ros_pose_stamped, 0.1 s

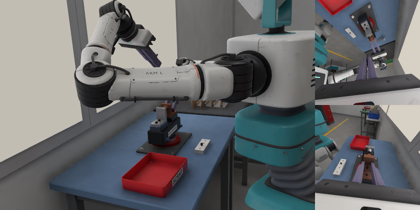R 527 -2 1000, -35 74 -57, 91 42 -1, 24. L 443 131 1213, 14 -73 -67, 99 12 8, 4. Base. Camera -344 812 1355, 73 -63 -27, -66 -75 -6
right_pose: {position: {x: 0.5273, y: -0.0017, z: 0.9998}, orientation: {x: -0.478, y: -0.745, z: -0.245, w: 0.395}}
right_gripper: {position: 0.0244}
left_pose: {position: {x: 0.4428, y: 0.1313, z: 1.2127}, orientation: {x: 0.617, y: 0.673, z: -0.242, w: 0.329}}
left_gripper: {position: 0.0042}
base: {forward: 0.0000, left: 0.0000, turn_left: 0.000}

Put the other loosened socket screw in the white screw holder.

right_pose: {position: {x: 0.5276, y: -0.0003, z: 0.9968}, orientation: {x: -0.480, y: -0.745, z: -0.246, w: 0.393}}
left_pose: {position: {x: 0.4428, y: 0.1315, z: 1.2127}, orientation: {x: 0.617, y: 0.673, z: -0.242, w: 0.329}}
left_gripper: {position: 0.0004}
